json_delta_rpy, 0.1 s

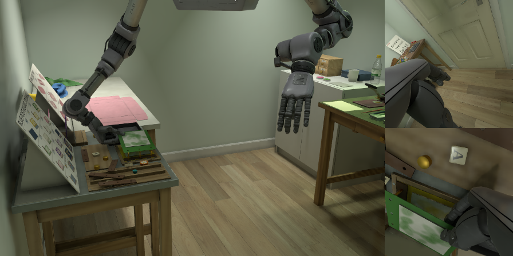R 65 -374 60, -49 87 -7, -2 -9 -100, 0, tips 15 40 124, 21 54 125, 5 54 125, -12 43 55, -28 41 51. L 217 314 266, 0 0 -100, -100 0 0, 96, tips 15 12 123, 26 -105 124, 5 -106 125, -16 -106 122, -40 -102 103. Base. Camera 1219 491 595, -85 -40 -33, -43 90 0

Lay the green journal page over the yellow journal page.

{"right": {"position": {"x": 0.2, "y": 0.7, "z": -1.1}}}
